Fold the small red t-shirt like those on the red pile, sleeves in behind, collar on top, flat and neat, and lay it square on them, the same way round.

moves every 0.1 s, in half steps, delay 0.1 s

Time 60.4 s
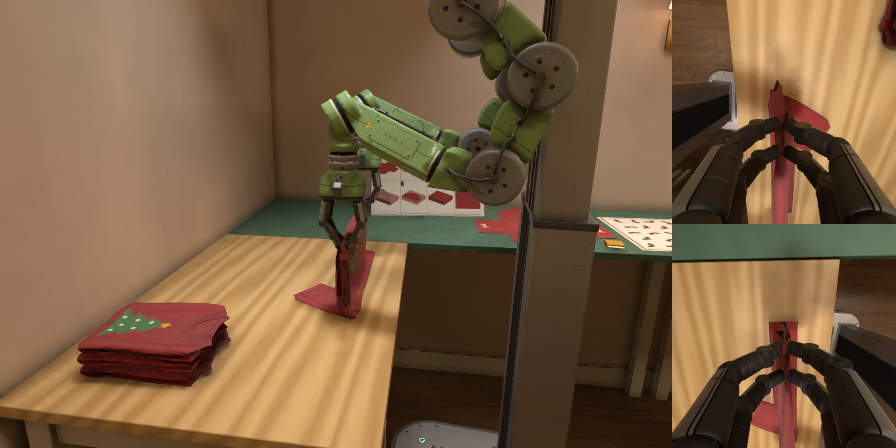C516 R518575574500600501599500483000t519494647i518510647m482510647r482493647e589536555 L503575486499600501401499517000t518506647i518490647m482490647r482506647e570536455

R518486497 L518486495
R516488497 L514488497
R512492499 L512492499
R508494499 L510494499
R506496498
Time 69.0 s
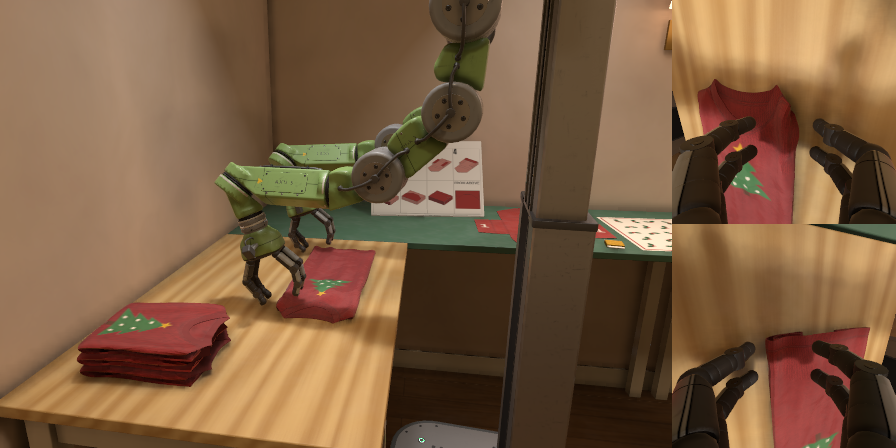C516 R484606580532594494593467484062t519461646i518539646m482539647r482461646e538535567 L468607492532594494407533516063t518539646i518461646m482461646r482539646e521539472

R502474498503500514500 L502474500503500514500
R502472500503500514500 L502472498503500516500
R502472500503500514500 L502472500503500514500
R502472500503500514500 L502474500503500514500
R502476500501500514500 L502476500501500514500
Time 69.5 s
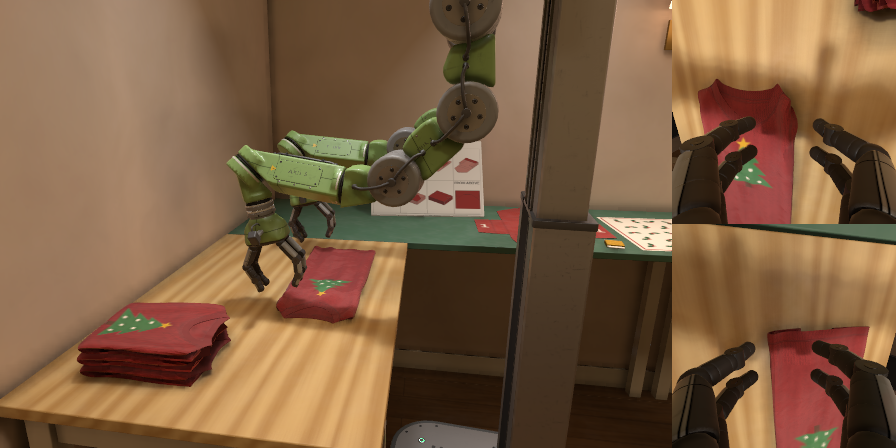C516 R484599580519598497597481483062t519461646i518539646m482539647r482461646e548537565 L467599492519598497403519517063t518539646i518461646m482461646r482539646e530541470

R502476500501500512500 L502476498501500512500
R502480500501500508500 L502478498501500508500
R502484498502500506500 L502484498502500504500
R502490500 L500490500
R502496500
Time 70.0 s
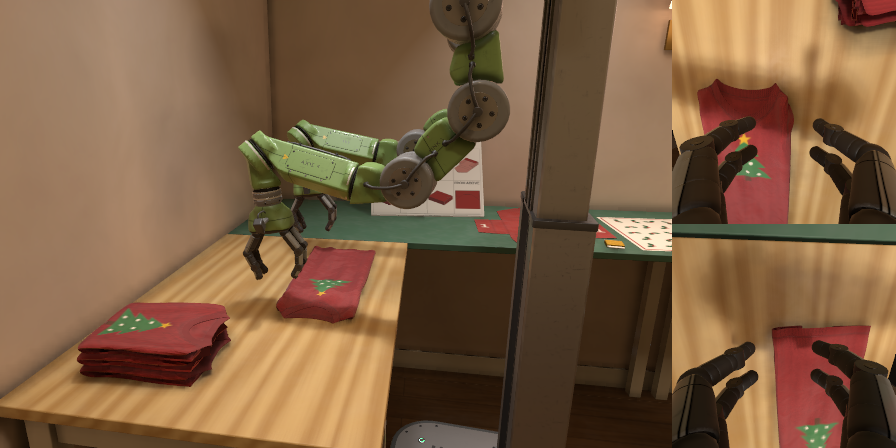C516 R483594580510599498598489483062t519461646i518539646m482539647r482461646e552538564 L467594492511599499402511517063t518539646i518461646m482461646r482539646e534541469

L502500500
hold
hold
hold
B499503497
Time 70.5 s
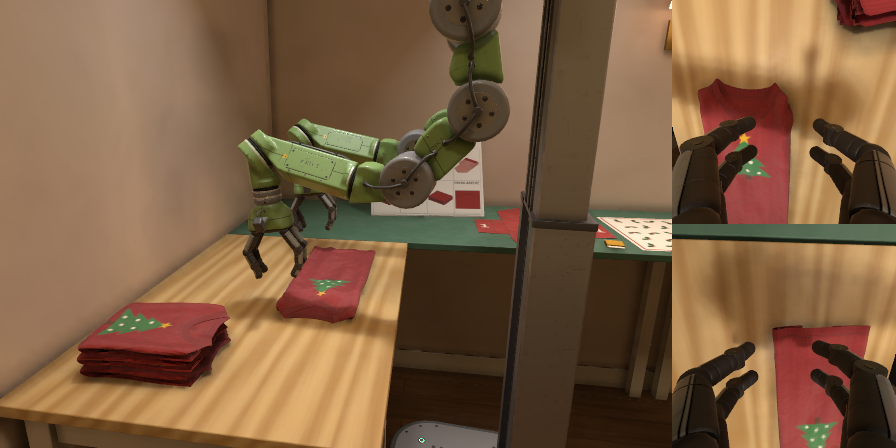C516 R483594580510599499598490483062t519461646i518539646m482539647r482461646e552538564 L467594492511599499402511517063t518539646i518461646m482461646r482539646e533541469

B496512486
B491524471
B487537457
B484547446
B483555437
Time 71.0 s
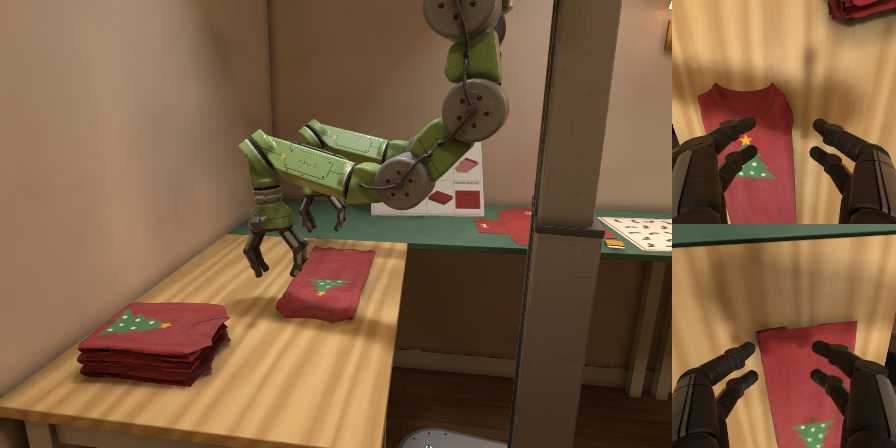C516 R492594578510599497596489474062t519461646i518539646m482539647r482461646e558538556 L467594492511599497404511527063t518539646i518461646m482461646r482539646e532541463

B482559432
B482559431
B482556434
B484551440
B486543449
